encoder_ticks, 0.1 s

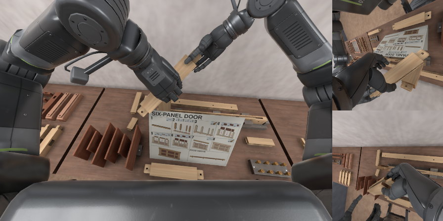R joints 86 44 -58 100 106 -84 94, 425 -74 453, -42 77 -49, 73 -3 -68, 23, tips 16 27 124, 20 65 125, 4 65 125, -12 64 121, -28 62 109. L joints 95 28 -61 127 94 -88 -53, 329 15 433, 73 -10 -68, 58 63 52, 64, tips 15 -7 124, 21 -86 125, 4 -87 125, -13 -86 122, -27 -89 109. Torso joints 390. Base. Head 0 55. Camera 64 0 673, 57 0 -82, 0 -100 0
3025,2548,1384,3191,3260,1087,3117,23,16,27,124,20,65,125,4,65,125,-12,64,121,-28,62,109,3130,2367,1357,3493,3116,1048,1449,64,15,-7,124,21,-86,125,4,-87,125,-13,-86,122,-27,-89,109,390,0,0,2048,2047,2673

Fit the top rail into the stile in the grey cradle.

2999,2632,1407,3210,3278,1116,3061,8,17,54,115,20,49,120,4,57,123,-12,60,120,-28,62,109,3146,2363,1370,3502,3138,1038,1471,64,16,-7,124,21,-86,125,4,-87,125,-13,-87,122,-28,-90,109,392,0,0,2048,2047,2672
